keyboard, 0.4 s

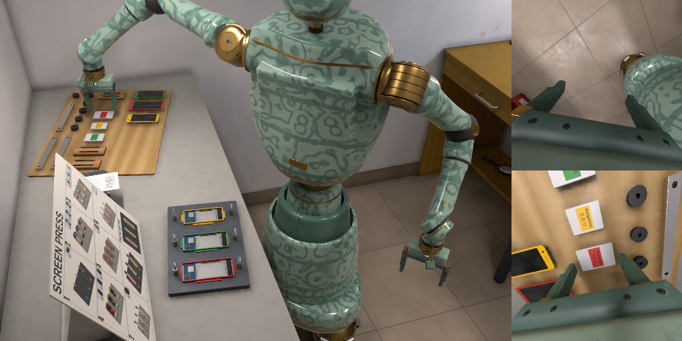R -532 903 1513, 1 100 0, -100 1 0, 76. L 514 1216 1037, 0 100 -1, -87 0 49, 110. Base. Camera 1744, 0 61 79, 100 0 0

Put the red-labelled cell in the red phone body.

R> a1 f1
